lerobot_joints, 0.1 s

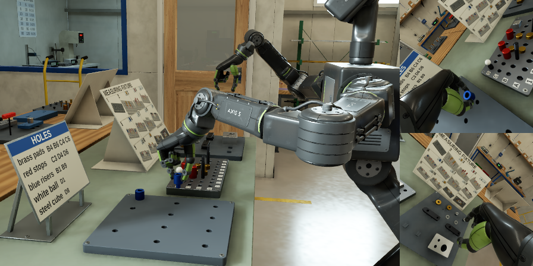R joints 51 74 -13 110 79 -96 19, 432 -403 223, 0 0 -100, 100 9 0, 28, tips 15 17 124, 15 76 125, 6 44 75, -10 40 66, -21 39 60. L joints 80 66 -79 113 73 -59 24, 488 245 71, 0 0 -100, -90 44 0, 9, tips 15 -29 124, 15 -63 125, 7 -44 63, -10 -42 56, -22 -41 51. Torso joints 411. Base. Camera 296 1172 399, 14 -96 -22, -99 -15 2
{"right_j1.pos": 51.1, "right_j2.pos": 73.8, "right_j3.pos": -12.7, "right_j4.pos": 109.8, "right_j5.pos": 78.6, "right_j6.pos": -95.5, "right_j7.pos": 19.1, "right_grip.pos": 29, "right_thumb_x.pos": 15.2, "right_thumb_y.pos": 16.9, "right_thumb_z.pos": 124.4, "right_index_x.pos": 15.1, "right_index_y.pos": 76.3, "right_index_z.pos": 125.5, "right_middle_x.pos": 6.4, "right_middle_y.pos": 43.9, "right_middle_z.pos": 74.7, "right_ring_x.pos": -9.8, "right_ring_y.pos": 40.1, "right_ring_z.pos": 66.1, "right_little_x.pos": -21.0, "right_little_y.pos": 39.5, "right_little_z.pos": 59.7, "left_j1.pos": 80.4, "left_j2.pos": 66.5, "left_j3.pos": -79.2, "left_j4.pos": 113.4, "left_j5.pos": 72.9, "left_j6.pos": -58.9, "left_j7.pos": 24.0, "left_grip.pos": 9, "left_thumb_x.pos": 15.3, "left_thumb_y.pos": -29.5, "left_thumb_z.pos": 123.8, "left_index_x.pos": 15.2, "left_index_y.pos": -62.8, "left_index_z.pos": 125.1, "left_middle_x.pos": 6.6, "left_middle_y.pos": -44.1, "left_middle_z.pos": 63.5, "left_ring_x.pos": -9.8, "left_ring_y.pos": -42.2, "left_ring_z.pos": 56.4, "left_little_x.pos": -21.6, "left_little_y.pos": -40.7, "left_little_z.pos": 51.3, "t1.pos": 410.5, "forward.pos": 0.0, "left.pos": 0.0, "turn_left.pos": 0.0}

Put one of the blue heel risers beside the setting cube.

{"right_j1.pos": 51.1, "right_j2.pos": 73.8, "right_j3.pos": -12.8, "right_j4.pos": 109.7, "right_j5.pos": 78.6, "right_j6.pos": -95.5, "right_j7.pos": 19.0, "right_grip.pos": 30, "right_thumb_x.pos": 14.6, "right_thumb_y.pos": 16.7, "right_thumb_z.pos": 124.7, "right_index_x.pos": 15.4, "right_index_y.pos": 76.1, "right_index_z.pos": 125.4, "right_middle_x.pos": 6.4, "right_middle_y.pos": 44.0, "right_middle_z.pos": 74.7, "right_ring_x.pos": -9.9, "right_ring_y.pos": 40.1, "right_ring_z.pos": 65.4, "right_little_x.pos": -20.7, "right_little_y.pos": 39.5, "right_little_z.pos": 59.7, "left_j1.pos": 83.8, "left_j2.pos": 61.9, "left_j3.pos": -77.3, "left_j4.pos": 115.5, "left_j5.pos": 72.6, "left_j6.pos": -65.2, "left_j7.pos": 29.9, "left_grip.pos": 0, "left_thumb_x.pos": 16.3, "left_thumb_y.pos": -46.0, "left_thumb_z.pos": 118.4, "left_index_x.pos": 17.5, "left_index_y.pos": -46.4, "left_index_z.pos": 119.5, "left_middle_x.pos": 6.6, "left_middle_y.pos": -44.8, "left_middle_z.pos": 62.2, "left_ring_x.pos": -9.9, "left_ring_y.pos": -42.2, "left_ring_z.pos": 56.0, "left_little_x.pos": -21.2, "left_little_y.pos": -40.6, "left_little_z.pos": 51.5, "t1.pos": 410.5, "forward.pos": 0.0, "left.pos": -0.1, "turn_left.pos": 0.0}
